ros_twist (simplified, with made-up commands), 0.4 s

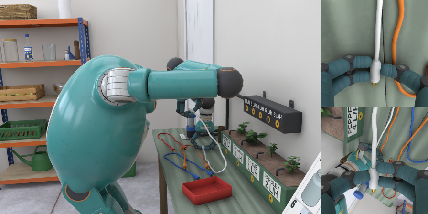R 349 30 204, 35 33 -88, -86 -27 -44, 7, tips 0 -14 129, 12 10 131, -12 11 131. L 420 134 -3, -7 0 -100, -99 14 7, 10, tips 0 15 128, 12 -11 128, -12 -12 127. Base. Camera 86 -1211 497, 10 97 -20, 99 -11 -3

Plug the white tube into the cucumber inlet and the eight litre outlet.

right_twist: {linear: {x: 0.000, y: -0.018, z: 0.030}, angular: {x: 0.01, y: 0.02, z: -0.07}}
right_gripper: {position: 0.000}
right_thumb: {thumb_x: 0.000, thumb_y: 0.000, thumb_z: 0.000}
right_index: {index_x: 0.000, index_y: 0.000, index_z: 0.000}
right_middle: {middle_x: 0.000, middle_y: 0.000, middle_z: 0.000}
left_twist: {linear: {x: 0.000, y: 0.000, z: 0.069}, angular: {x: 0.00, y: 0.00, z: 0.00}}
left_gripper: {position: 0.000}
left_thumb: {thumb_x: 0.000, thumb_y: -0.024, thumb_z: -0.014}
left_index: {index_x: 0.000, index_y: 0.019, index_z: -0.010}
left_middle: {middle_x: 0.000, middle_y: 0.021, middle_z: -0.010}
cmd_vel: {linear: {x: 0.000, y: 0.000}, angular: {z: 0.000}}
